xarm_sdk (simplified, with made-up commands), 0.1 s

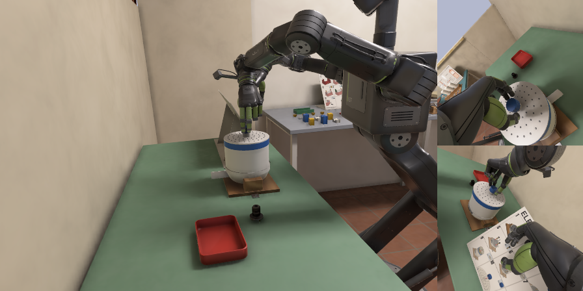R 430 -185 231, 1 1 -100, 73 69 1, 32, tips 15 23 124, 24 70 126, 6 71 125, -10 41 66, -21 39 59. L 485 70 205, 1 0 -100, 3 -100 0, 37, tips 15 -20 124, 24 -73 125, 6 -72 125, -10 -40 66, -21 -39 59. Base. Camera 519 1033 457, 6 -95 -31, -100 -4 -7
right.set_servo_cartesian([430.0, -184.7, 230.6, 179.6, 0.0, 133.4])
right.set_gripper_position(285)
right.move_thumb(14.7, 23.0, 124.3)
right.move_index(24.1, 69.9, 125.7)
right.move_middle(5.8, 70.6, 125.3)
right.move_ring(-10.1, 40.6, 66.2)
right.move_little(-21.1, 39.2, 59.4)
left.set_servo_cartesian([485.3, 70.5, 204.6, -179.9, -0.4, 1.7])
left.set_gripper_position(330)
left.move_thumb(15.1, -20.5, 124.2)
left.move_index(24.2, -73.0, 125.2)
left.move_middle(6.0, -72.5, 125.3)
left.move_ring(-9.6, -39.9, 65.9)
left.move_little(-21.4, -39.3, 59.2)
base.move(0.0, 0.0, 0.0)

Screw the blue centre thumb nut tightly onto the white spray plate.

right.set_servo_cartesian([429.7, -184.1, 230.9, 179.6, 0.0, 133.4])
right.set_gripper_position(287)
right.move_thumb(14.4, 22.8, 124.5)
right.move_middle(5.8, 70.5, 125.3)
right.move_ring(-10.2, 40.6, 66.4)
right.move_little(-21.6, 39.5, 59.4)
left.set_servo_cartesian([485.4, 70.8, 204.7, -180.1, -0.5, 5.8])
left.set_gripper_position(315)
left.move_thumb(15.0, -23.0, 124.2)
left.move_index(24.2, -71.0, 125.2)
left.move_middle(6.0, -69.9, 125.3)
left.move_ring(-9.7, -39.9, 65.8)
left.move_little(-21.2, -39.3, 58.9)
